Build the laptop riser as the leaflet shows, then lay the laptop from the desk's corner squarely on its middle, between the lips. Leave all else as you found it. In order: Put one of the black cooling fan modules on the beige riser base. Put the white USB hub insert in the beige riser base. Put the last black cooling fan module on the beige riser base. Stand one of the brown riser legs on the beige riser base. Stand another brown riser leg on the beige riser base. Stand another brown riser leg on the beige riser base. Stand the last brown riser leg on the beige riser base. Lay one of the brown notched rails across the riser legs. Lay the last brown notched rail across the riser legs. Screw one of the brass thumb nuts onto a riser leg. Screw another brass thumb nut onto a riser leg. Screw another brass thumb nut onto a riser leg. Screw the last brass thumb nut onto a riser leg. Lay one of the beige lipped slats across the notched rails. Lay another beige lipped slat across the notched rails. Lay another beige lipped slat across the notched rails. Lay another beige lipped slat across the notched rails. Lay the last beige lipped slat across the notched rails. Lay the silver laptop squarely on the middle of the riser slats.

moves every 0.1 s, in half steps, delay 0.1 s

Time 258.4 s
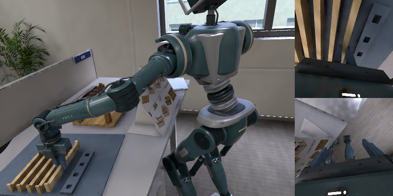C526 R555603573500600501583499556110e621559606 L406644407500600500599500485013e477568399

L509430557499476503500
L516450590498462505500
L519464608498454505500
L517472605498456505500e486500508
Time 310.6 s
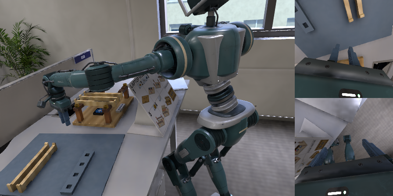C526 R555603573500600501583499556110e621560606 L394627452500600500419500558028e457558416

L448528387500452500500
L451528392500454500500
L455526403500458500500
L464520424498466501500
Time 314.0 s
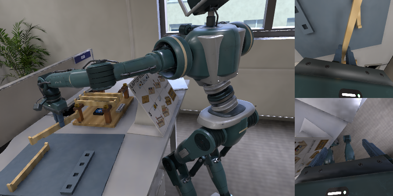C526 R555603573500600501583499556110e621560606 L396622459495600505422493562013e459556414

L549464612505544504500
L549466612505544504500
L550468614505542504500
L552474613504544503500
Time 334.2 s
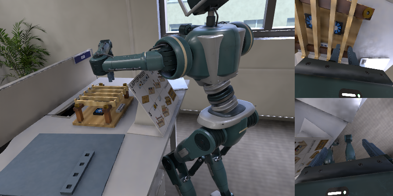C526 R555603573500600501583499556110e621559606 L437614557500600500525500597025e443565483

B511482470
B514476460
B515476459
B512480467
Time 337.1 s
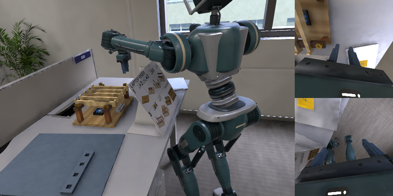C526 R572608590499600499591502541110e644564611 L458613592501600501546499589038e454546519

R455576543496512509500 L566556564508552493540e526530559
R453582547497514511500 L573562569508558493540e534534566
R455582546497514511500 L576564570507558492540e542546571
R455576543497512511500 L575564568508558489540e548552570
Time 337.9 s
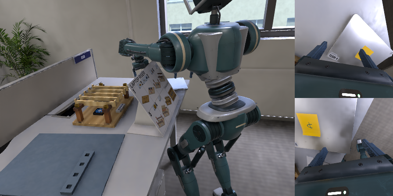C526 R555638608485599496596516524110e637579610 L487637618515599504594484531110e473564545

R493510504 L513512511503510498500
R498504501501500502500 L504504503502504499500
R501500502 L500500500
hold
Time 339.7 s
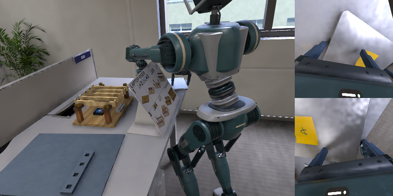C526 R550649607484599497596516524110e632585609 L491649620517599504596483524110e477572547

R486510499 L513504502
R478508498 L517502502
R476508497 L522500502e504490503
R474508498498498508500 L530500501
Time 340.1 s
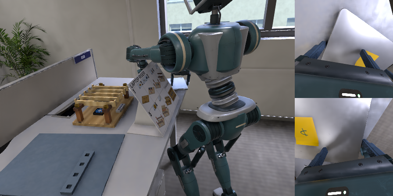C526 R549649607487599496596514523110e630585609 L493650620515599505596484524110e477571547

R467508498 L539498501499500494500
R467508498500498509500 L542498502
hold
hold
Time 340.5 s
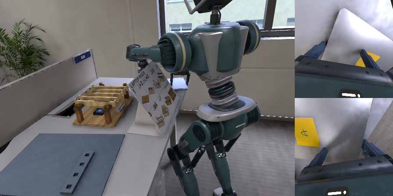C526 R548649608487599496597514522110e629585609 L492650620512599505596487523110e477571547

R470488496 L540476503
R471464498 L540452503
R472434499 L540424503
R474408498 L541412500
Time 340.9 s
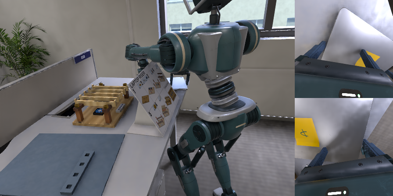C526 R548646607486599495597514522110e630583609 L492645620513599504596487523110e475566546

R475400500 L538410499e493452499
R473402501 L538410499
R475402500 L537410500
R475402500 L537410500
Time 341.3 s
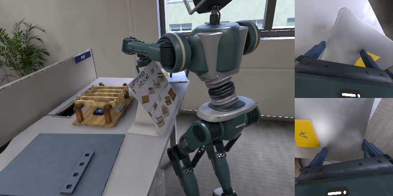C526 R548629608487599495597514521110e630575611 L492627620513599504596487523110e473557545

R472404507503490510500 L532410500499494489500
R467408518503484510500 L524414503499488489500e504458495
R453428540503472510500 L511434503500476488500
R443448557503462510500 L501454506500466488500
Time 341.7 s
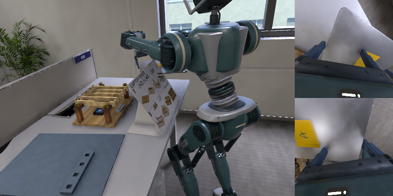C526 R547612611487599494595514527110e627567613 L490610620512599505595487529110e472549543

R443466550501464511500 L504472507500468488500
R450476533501472511500 L516480507501476490500
R460482511501482511500 L526486506501486490500
hold
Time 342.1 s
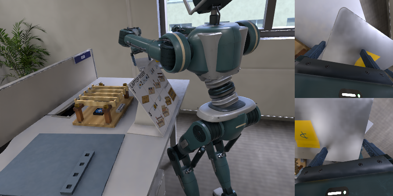C526 R541608623488599491588515544110e620565613 L484607620511599507588487547110e471547542

hold
R474486487
B500500501
B500501506
B500501515
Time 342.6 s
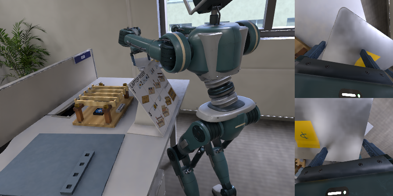C526 R540608623488599491588515545110e619565613 L483607620511599507587487548110e470547541

B501502527
B501503538
B502503548
B502504556
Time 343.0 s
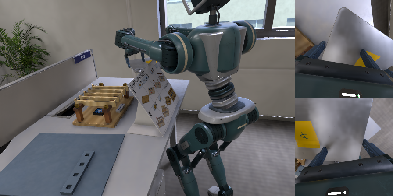C526 R526608618489599490583515555110e605565616 L469607608510599508581487557110e465547529

B502504564
B502505570
B502505574
L535488517506498490500 B502505576
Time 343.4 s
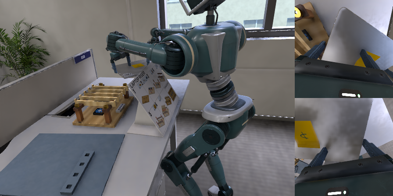C526 R500608604492599488569515571110e578565619 L446607583508599510567487573110e459547504

R479484479499492510500 B502505577
B502505576
B502505574
B502505570
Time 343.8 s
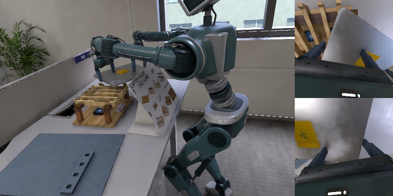C526 R478608585495599487553514584110e555565617 L430607554506599512551487585110e458547482

B502505565
B502504557
B502503549
B501503539
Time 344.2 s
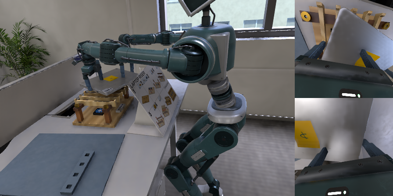C526 R460608562497599486535514593110e525565607 L419607521503599513532487594110e463547454

B501502529
B501501518
hold
hold
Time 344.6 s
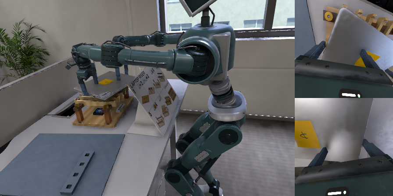C526 R456608554498599486529514595110e518565604 L418607511502599513526487596110e465547447

hold
hold
hold
R473488476493484508500 L515490526510488494500
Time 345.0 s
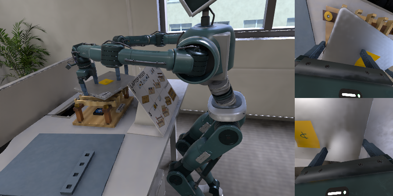C526 R456608555498599486529514595110e518565604 L418607512502599513527487596110e465547447

R454488482493474508500 L506490519510480494500
R433490482493466508500 L498494517510472494500
R424492483494464506500 L495498516509468495500
R442500477494470506500 L500506521509474495500
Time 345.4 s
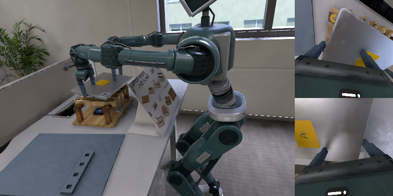C526 R446609557500599485514515598110e514565599 L415608509500599514512487598110e465548446

R466508471493478508500 L507510526511484496500
R484504468 L512502530
L514492533510496497500
R495486466494492506500 L514488533
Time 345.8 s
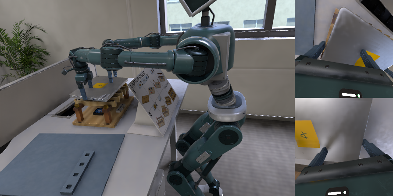C526 R440612559501599485506515599110e510565592 L413611508499599514503486599110e465550446

hold
hold
R497488465493490504500 L518490531510496494500
R497488465494490501500 L518492531511496491500
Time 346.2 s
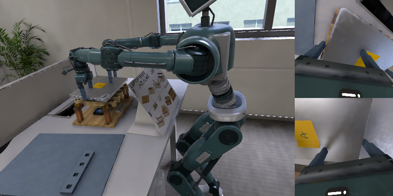C526 R440612559502599485505515599110e510565592 L413611508500599513502487599110e465550446

R495492466493490499500 L518496531511496491500
R496494468493490499500 L518500531510494492500
R498496467493490499500 L518500533510494492500
R495498466 L516500532
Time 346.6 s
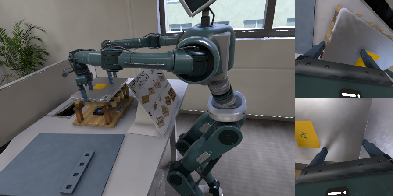C526 R440613559506599485505515599110e508565589 L414614508503599513500487599110e465552447

R495500466 L516500532
R497502465 L514502533
R497502465 L514502533
R497502465 L514500533
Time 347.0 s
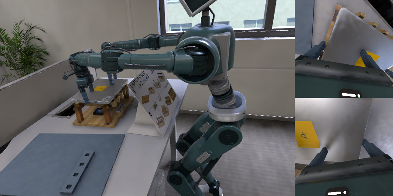C526 R440616559507599485504515599110e508567589 L414617508503599513500487599110e464553447

R496498463 L513498532
R496496463 L513496532
R497496465 L513496532
R497498465 L513496532
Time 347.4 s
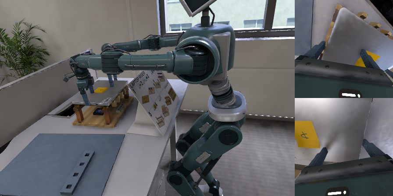C526 R440618559506599485505515599110e508567589 L414619508504599513500487599110e464554447

R499498469 L512494530
R500500475 L509492525
R501500481 L508492518
R502500487 L506494510507498496500
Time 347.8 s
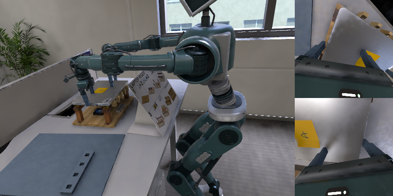C526 R440618559505599485503515599110e509567590 L415620508504599514500486599110e464555446

R503500496494494501500 L505496504
R503500501 L502496499e502492492
R503500501 L501496497e502492492
hold
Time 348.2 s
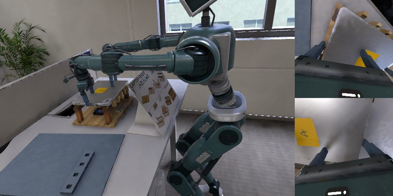C526 R441618559505599484501516599110e509568590 L415619507505599516499484599110e464554446

hold
hold
R502496508 L499496494
R503492514 L498492488
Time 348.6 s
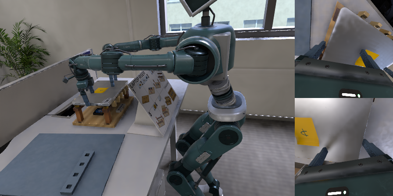C526 R441618559505598483501517598110e509568591 L415619507505598517499483599110e464554445

R503482514 L497482486
R502470512 L497472486
R503454517 L496454484
R504440519 L496440481
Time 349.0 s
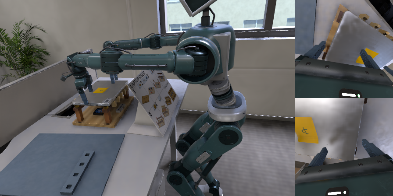C526 R441613563505598483501517598110e510566593 L414614504505598517499483599110e465553443

R504428520 L496430480
R505424522 L496424477
R505432522 L495430478e509466491
R504444519 L496442481e507468496
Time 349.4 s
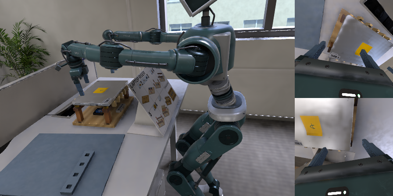C526 R443596568505598483500517598110e511557595 L413597499505598517498483599110e466544439

R502462512 L499464489
R501482506 L499482494
R499494503
hold
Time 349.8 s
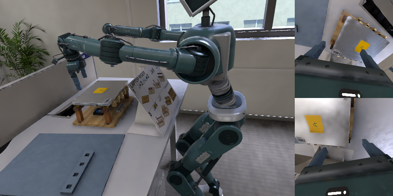C526 R443591570505598483500517598110e511554595 L413592497505598517499483599110e467542439

R500500500
hold
hold
hold
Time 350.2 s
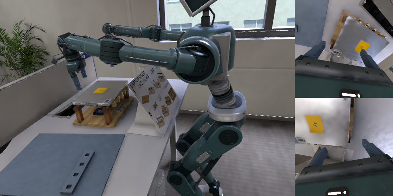C526 R443591570505598483500517598110e511554595 L413592497505598517498483599110e467542439

hold
hold
hold
hold
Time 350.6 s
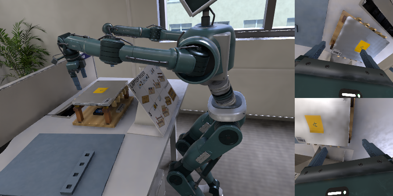C526 R443591570505598483500517598110e511554595 L413592497505598517498483599110e467542439

done
